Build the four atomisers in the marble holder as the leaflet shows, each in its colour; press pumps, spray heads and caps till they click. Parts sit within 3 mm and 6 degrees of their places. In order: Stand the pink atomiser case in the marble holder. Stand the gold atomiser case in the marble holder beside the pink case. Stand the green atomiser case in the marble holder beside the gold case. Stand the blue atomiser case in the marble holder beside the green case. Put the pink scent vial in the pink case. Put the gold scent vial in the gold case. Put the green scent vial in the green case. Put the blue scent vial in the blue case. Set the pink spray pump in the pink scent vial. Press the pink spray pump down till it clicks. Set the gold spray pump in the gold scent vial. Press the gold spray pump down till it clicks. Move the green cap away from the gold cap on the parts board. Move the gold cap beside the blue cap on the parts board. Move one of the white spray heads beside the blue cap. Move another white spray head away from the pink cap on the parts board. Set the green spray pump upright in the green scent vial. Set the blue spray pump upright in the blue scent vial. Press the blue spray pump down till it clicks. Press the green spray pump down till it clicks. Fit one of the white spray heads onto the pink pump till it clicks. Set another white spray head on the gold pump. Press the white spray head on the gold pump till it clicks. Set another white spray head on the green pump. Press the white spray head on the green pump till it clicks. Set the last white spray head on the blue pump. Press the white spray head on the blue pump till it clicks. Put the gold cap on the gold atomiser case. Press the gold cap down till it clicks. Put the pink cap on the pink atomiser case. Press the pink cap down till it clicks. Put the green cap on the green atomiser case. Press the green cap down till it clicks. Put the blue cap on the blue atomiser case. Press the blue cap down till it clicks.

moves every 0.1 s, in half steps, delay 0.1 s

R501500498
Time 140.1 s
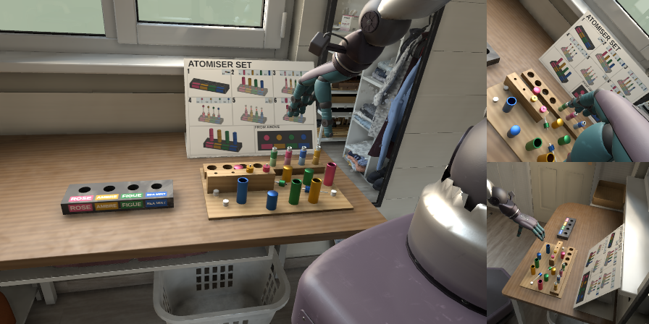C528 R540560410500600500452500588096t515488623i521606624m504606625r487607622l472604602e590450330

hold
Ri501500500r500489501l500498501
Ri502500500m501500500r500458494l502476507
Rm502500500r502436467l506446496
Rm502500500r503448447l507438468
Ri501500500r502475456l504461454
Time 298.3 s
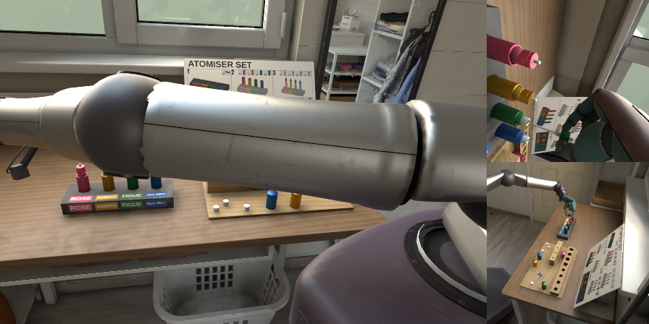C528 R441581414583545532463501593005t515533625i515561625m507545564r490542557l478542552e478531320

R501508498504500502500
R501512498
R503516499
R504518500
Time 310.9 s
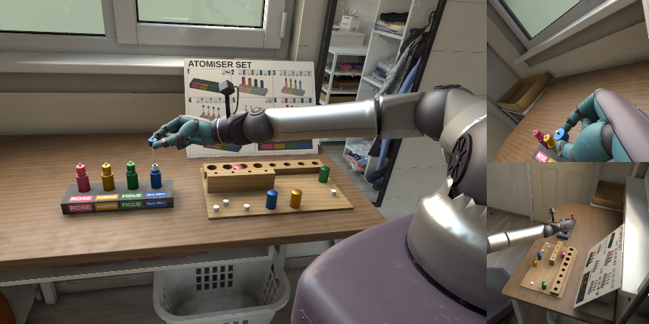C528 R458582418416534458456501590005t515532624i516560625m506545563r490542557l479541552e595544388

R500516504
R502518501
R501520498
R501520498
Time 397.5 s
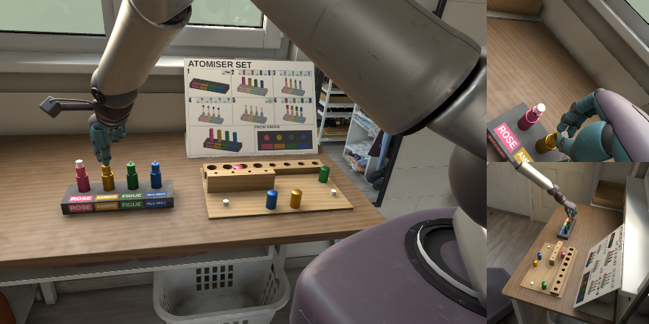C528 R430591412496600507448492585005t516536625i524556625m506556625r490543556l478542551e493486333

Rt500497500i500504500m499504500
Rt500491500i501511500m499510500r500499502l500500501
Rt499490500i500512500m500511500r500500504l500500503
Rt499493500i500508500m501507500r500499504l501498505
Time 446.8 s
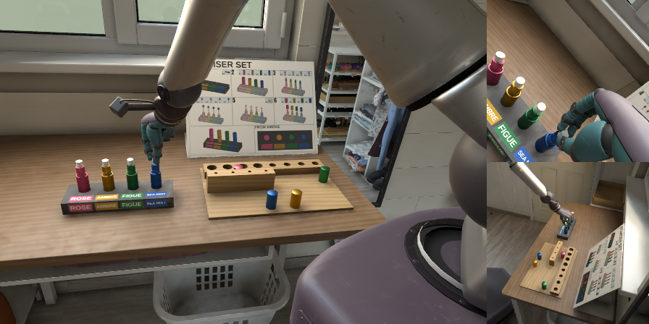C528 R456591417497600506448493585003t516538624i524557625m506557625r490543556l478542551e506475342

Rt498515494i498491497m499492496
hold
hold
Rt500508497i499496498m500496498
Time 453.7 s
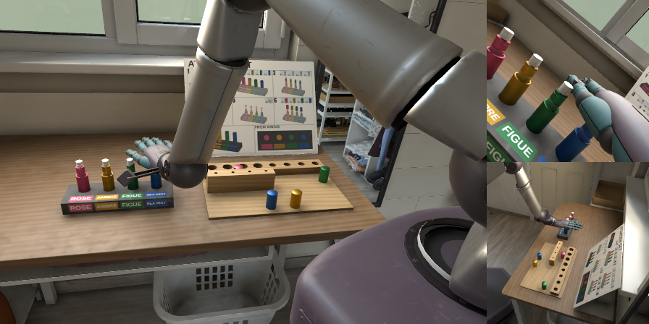C528 R452609422477588541456453577030t556604575i527643597m504654602r483645597l461623585e504495360

R503518499
R503522499
R503524497
R503526497
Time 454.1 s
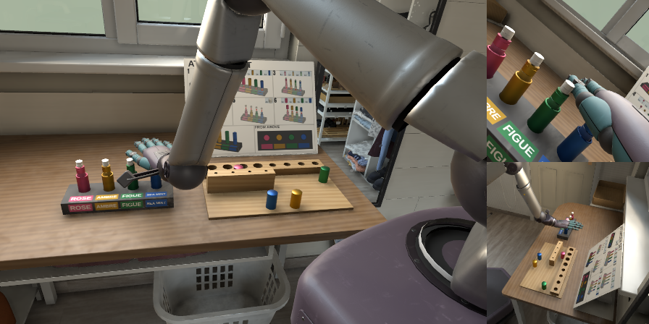C528 R452610423477588541457453577030t556604575i527643597m504654602r483645597l461623585e504496361

hold
hold
hold
R506508496
R506494496
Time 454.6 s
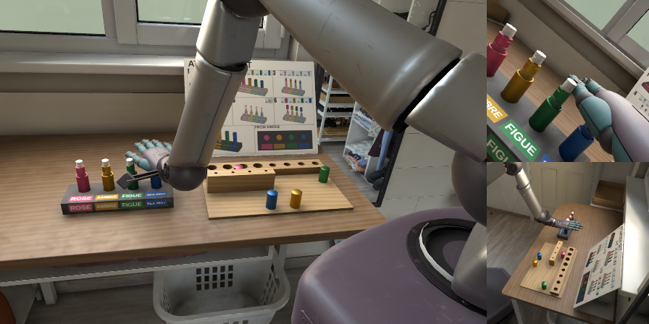C528 R452610422477588541456453577030t556604575i527643597m504654602r483645597l461623585e504496360

R505472498
R503450499
R503438499
R503444499
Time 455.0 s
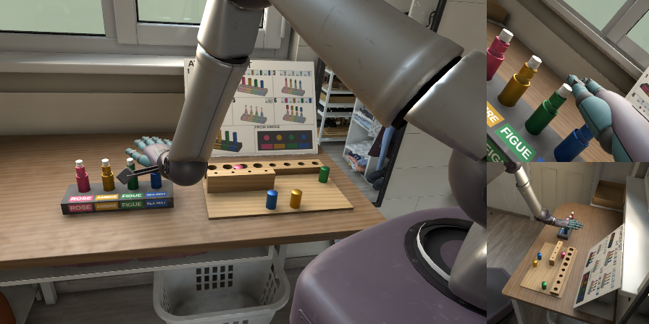C528 R452605422477588541456453577030t556604575i527643597m504654602r483645597l461623585e506490358

R503466499
hold
hold
hold
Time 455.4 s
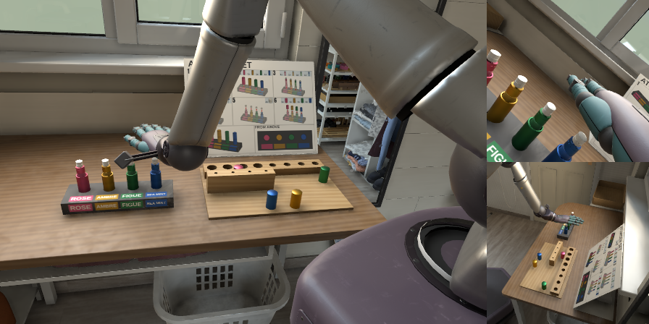C528 R452599422477588541456453577030t556604575i527643597m504654602r483645597l461623585e507487357

hold
R501496498497498501500
R493492497495496502500e501494494
R483484495488492502500e499486487
R474478491480488500500e499478478
R471470487475486498500e503468473
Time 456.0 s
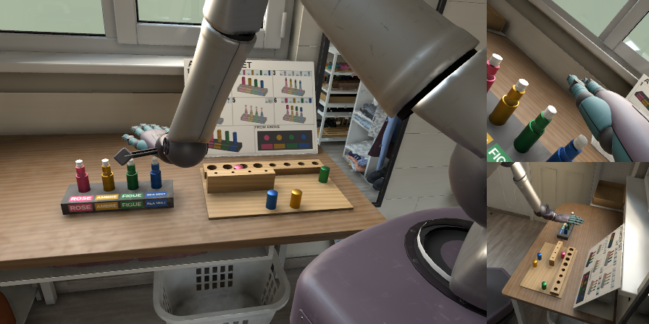C528 R450598421475590536454456577030t556604575i527643597m504654602r483645597l461623585e507485355

R479464484470488494500e505464467
R487456484468492488500e507460464
R503450488468496484500e509458460
R517446492472502479500
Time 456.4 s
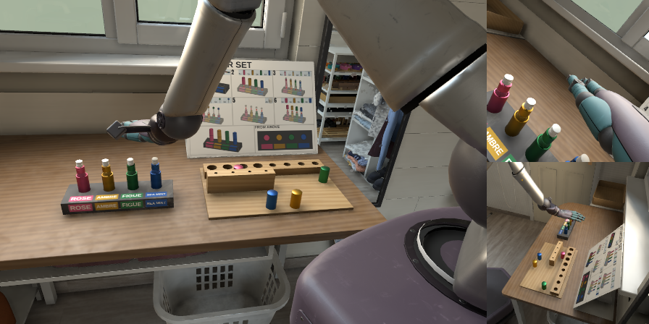C528 R446592418478596517447474581030t556604575i527643597m504654602r483645597l461623585e509477349

R533444499475508476500
R539444502481512474500e513466466
R541448505486514477500
R537456505491514481500
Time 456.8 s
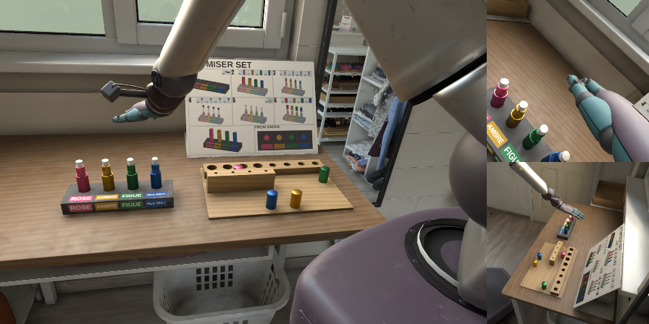C528 R451583417492600503448494585030t556604575i527643597m504654602r483645597l461623585e511471342

R529470504495510487500
R516484503
R508494501
hold
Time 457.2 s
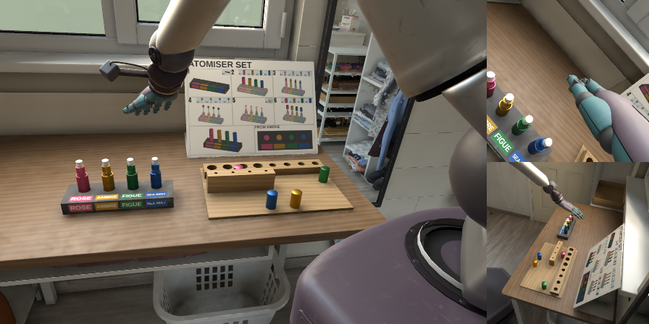C528 R456578418500600500453500588030t556604575i527643597m504654602r483645597l461623585e511469340

hold
Rt501500500i500500501
Rt514488507i499494507m500496504r500497503l500499500
Rt523462524i498481517m501484513r501465521l501487511
Rt509432541i498472522m502472519r505417513l507452519
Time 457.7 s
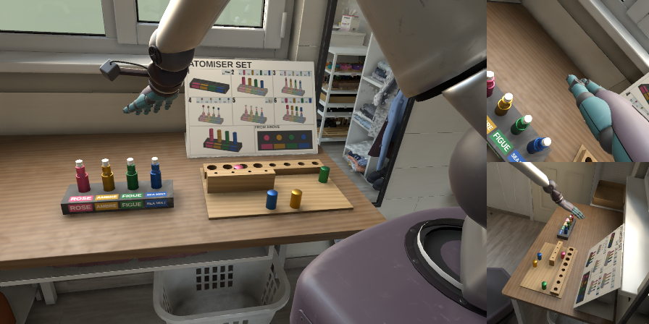C528 R456578418500600500453500588033t563598578i526640601m504651604r483643600l461622586e511469340

Rt471412544i498473518m502461518r507403473l516423496
R503498499t444422529r506432452l516433468
Rt448450510i499488505m500481504l518467457
Rt470473498i500494503l508494476
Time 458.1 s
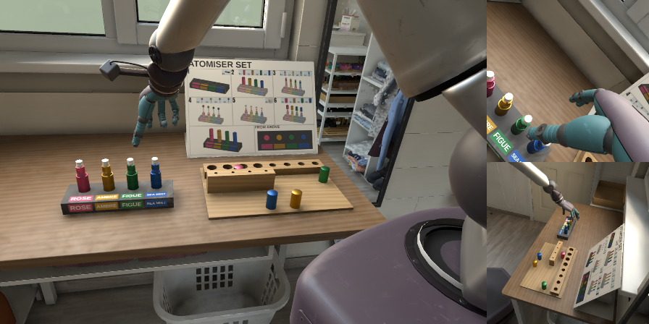C528 R456578418500600500453500588090t536506626i524611622m506611625r490541578l476541577e511469340

Rt488488497r500499493l500499491
Rt495494498r500501495l501500497
R501498498500502500500t497508500i500489501m500492500r500501496l500501498
R495494496504506502500t499512501i500485501m500488500
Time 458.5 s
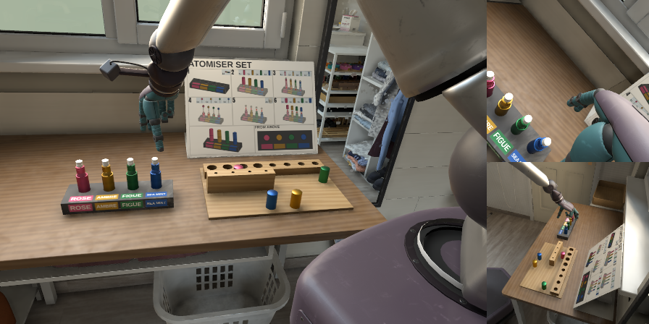C528 R456578418500600500453500588096t516488623i524606624m506606625r490540567l479539561e511469340

R487498490506514502500t500513501i500486501m500488500
R479522484511524505500t500512500i500488500m500488500
R475552483515532505500t500512500i500488500m500488500
R475574483517536505500t500512500i500489500m500488500
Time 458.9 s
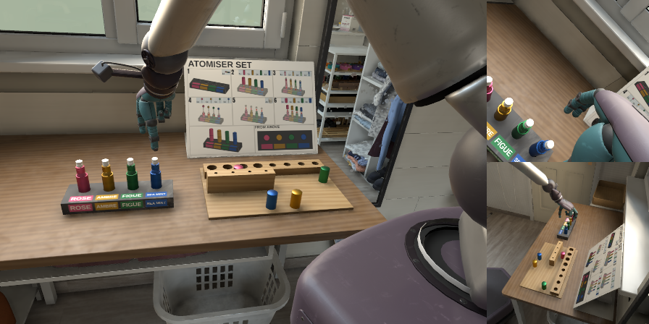C528 R453580416499600504463496593069t515505624i524587626m506591625r490540566l478539560e500475329

R480578487517534505500t500511500i500489500m500488500
R489570491513522506500t500510500i500495500m500489500
R497558497t500502500i500495500m500495500
R504540500t500502500m500496500
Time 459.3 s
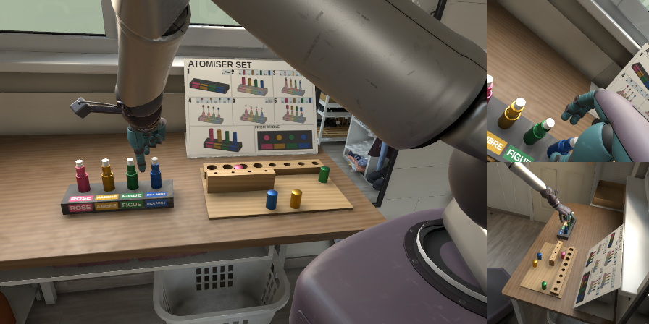C528 R449594414497599513480486597043t515518624i524576626m506576625r490540566l478539560e486493317

R504526500t500499500m500499500
R503518497t500507499i499496499m500496499r500500499l501500499
R502518496t500501500i500499500m500499500r500500499l501500500
R502520496t500509499i500496499m500496499r500500499l501500499
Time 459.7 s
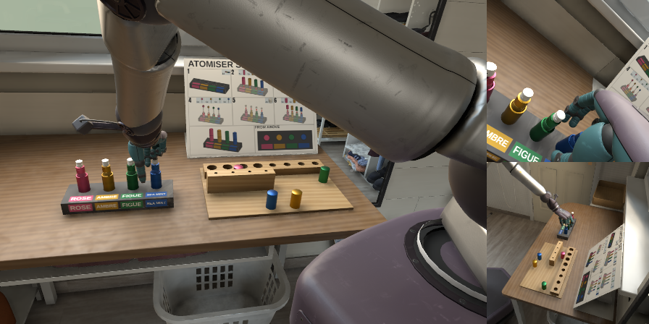C528 R450599414497599514480486597037t515520624i523572625m506573625r490540566l479539560e484496317

R502520496t500499500i500502500m500501500r500500501l500499500
R504526495i500502500r500500501
R504530495m500502501r500500502
R505530493
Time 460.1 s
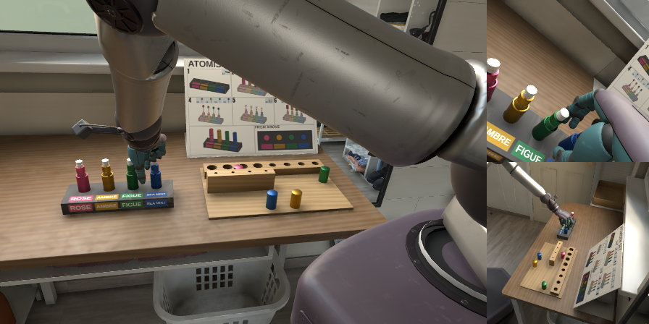C528 R449600414497599515480485597037t515521624i524573625m506573625r490540564l479539559e483498316

R505530493
hold
Rr500499504
hold
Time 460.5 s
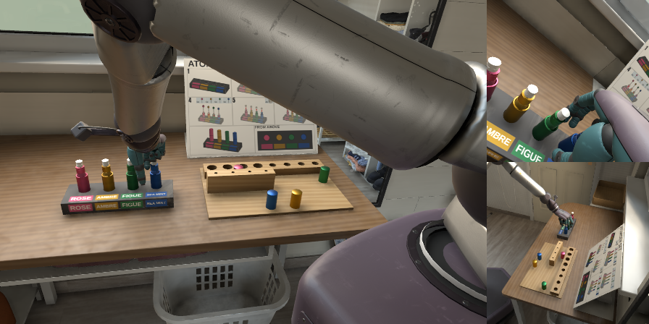C528 R449600414498599516480484597038t515520624i524573625m506574625r490541564l479539559e483499316

hold
R506508496t500501500m500499500
R507482494l500501500
R512448497495500502500r499499504
R524414500497498503500
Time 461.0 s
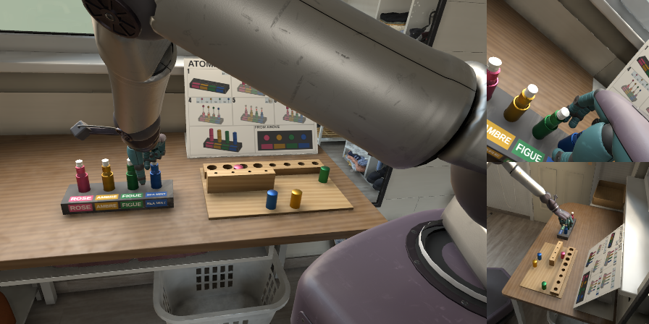C528 R449599414498599514480486597037t515521624i524573625m506573625r490540567l479539559e485495316

R559412500497492501500r500500499
R595434498497488501500
R619460497496484498500
R627474499496482498500r500501499
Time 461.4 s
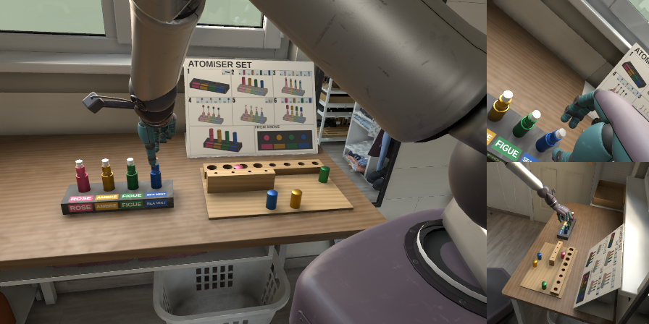C528 R461585414497599513475487596037t515521624i524573625m506573625r490539567l478539559e497477321

R628484497496482498500
R630490498496482498500
R628494497496480498500e606440572
R630496498496480498500e613450571
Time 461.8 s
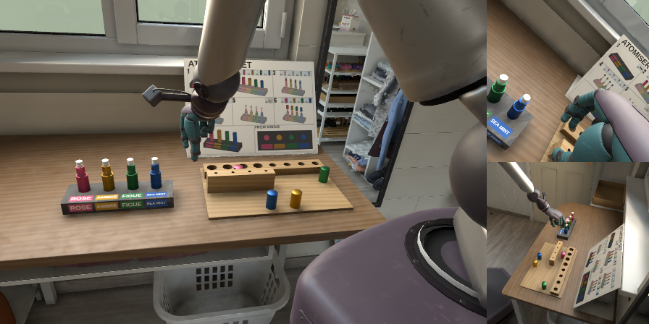C528 R484582413497599510464489593037t515521624i524573625m506573625r490540566l478539559e515463333

R628500497494480499500e616460568
R628504497494480499500e618468564
R628508497496480498500e613478560
R628512497496480498500e607488555
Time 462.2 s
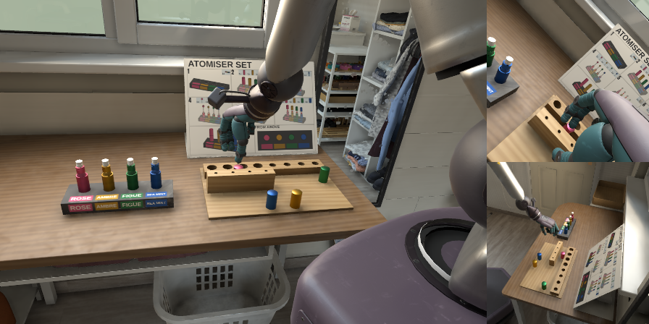C528 R507583413497600507453492588037t515521624i524573625m506573625r490540566l478539559e535457344

R628520497496480498500e595498552
R625528498496482500500e581510550
R615544497496484498500e560524557
R597554497496486498500e541534561
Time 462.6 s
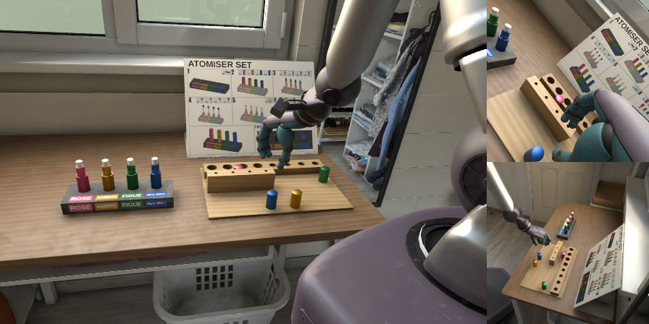C528 R529587413497600505442494582037t515521624i524573625m506573625r490540566l478539559e550458354

R564556497
R536550498498494499500
R513532499
hold
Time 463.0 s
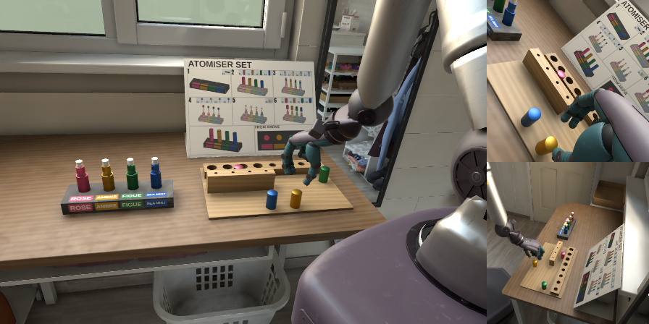C528 R540596412497600503438496578037t515521624i524573625m506573625r490540566l478539559e553464363

hold
hold
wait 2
R499500497
hold
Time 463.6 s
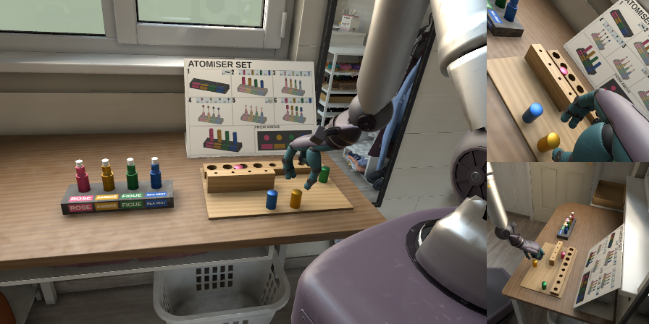C528 R540597413498600503438496578037t515521624i524573625m506573625r490540566l478539559e552464363

R499500497
hold
hold
R503512499
R503528497
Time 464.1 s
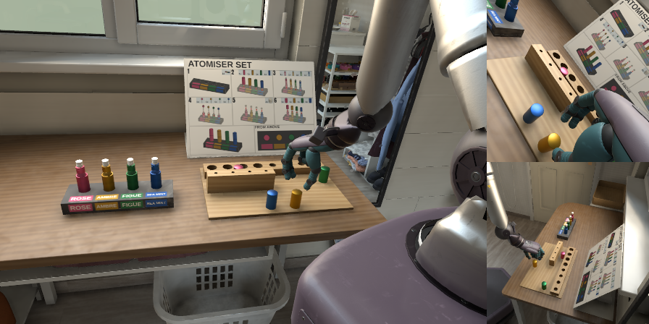C528 R540598412498600503438496578037t515521624i524573625m506573625r490540566l478539559e552465363

R503542497
R503546499
R503540499
R501528498
